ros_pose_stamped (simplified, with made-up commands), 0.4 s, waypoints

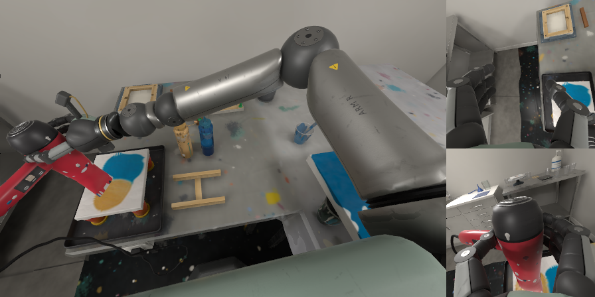R 472 341 335, 7 97 -21, 98 -11 -15, 71, tips 0 -46 145, 23 42 147, 0 43 147, -23 43 146. L 608 480 467, 61 21 -76, -9 -94 -33, 89, tips 0 54 145, 23 -52 147, 0 -52 147, -23 -53 147. Base. Camera 130 -12 646, 62 -13 -78, -19 -98 0
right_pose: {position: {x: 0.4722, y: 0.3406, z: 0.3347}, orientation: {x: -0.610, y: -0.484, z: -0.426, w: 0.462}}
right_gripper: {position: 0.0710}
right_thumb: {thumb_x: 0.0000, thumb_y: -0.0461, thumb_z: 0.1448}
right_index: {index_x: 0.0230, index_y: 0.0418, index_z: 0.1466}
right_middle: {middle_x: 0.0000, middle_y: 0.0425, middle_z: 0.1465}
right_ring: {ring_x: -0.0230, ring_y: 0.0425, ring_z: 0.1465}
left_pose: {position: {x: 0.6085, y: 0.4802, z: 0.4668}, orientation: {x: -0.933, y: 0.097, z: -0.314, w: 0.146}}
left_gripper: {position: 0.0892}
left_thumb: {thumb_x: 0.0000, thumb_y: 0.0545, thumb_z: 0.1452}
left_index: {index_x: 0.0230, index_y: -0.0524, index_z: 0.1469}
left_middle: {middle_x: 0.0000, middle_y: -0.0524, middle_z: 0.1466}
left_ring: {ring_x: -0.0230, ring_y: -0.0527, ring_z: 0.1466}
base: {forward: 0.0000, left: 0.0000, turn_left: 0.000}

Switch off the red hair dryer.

right_pose: {position: {x: 0.4718, y: 0.3349, z: 0.3353}, orientation: {x: -0.610, y: -0.482, z: -0.425, w: 0.464}}
right_gripper: {position: 0.0563}
right_thumb: {thumb_x: 0.0000, thumb_y: -0.0133, thumb_z: 0.1385}
right_index: {index_x: 0.0230, index_y: 0.0218, index_z: 0.1435}
right_middle: {middle_x: 0.0000, middle_y: 0.0234, middle_z: 0.1436}
right_ring: {ring_x: -0.0230, ring_y: 0.0240, ring_z: 0.1440}
left_pose: {position: {x: 0.6084, y: 0.4800, z: 0.4670}, orientation: {x: -0.933, y: 0.098, z: -0.314, w: 0.147}}
left_gripper: {position: 0.0900}
left_thumb: {thumb_x: 0.0000, thumb_y: 0.0544, thumb_z: 0.1453}
left_index: {index_x: 0.0230, index_y: -0.0527, index_z: 0.1469}
left_middle: {middle_x: 0.0000, middle_y: -0.0527, middle_z: 0.1466}
left_ring: {ring_x: -0.0230, ring_y: -0.0530, ring_z: 0.1466}
base: {forward: 0.0000, left: -0.0001, turn_left: 0.000}
